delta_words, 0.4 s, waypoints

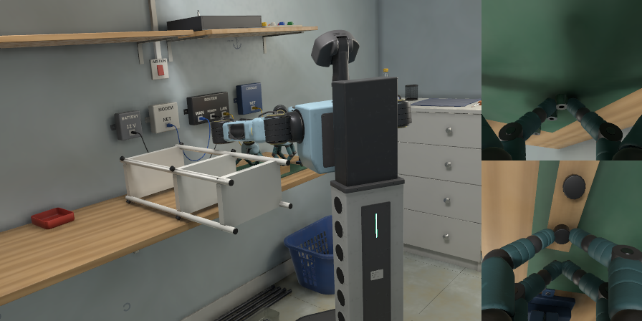R 162 491 1983, 5 100 7, -85 0 53, 12, tips 19 -14 130, 19 14 131, -19 6 128, -19 -6 128. L 18 529 2104, 7 93 37, -98 0 20, 112, tips 19 92 115, 19 -92 115, -19 -12 131, -19 12 132. Base. Camera 1346, -2 23 97, 100 8 0

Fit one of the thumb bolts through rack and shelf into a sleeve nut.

R up 32 close 12t500512495i500481492m500490495r500509495 L up 28 tipaway 0t500500500i500500500m500503500r500493498 B500500500
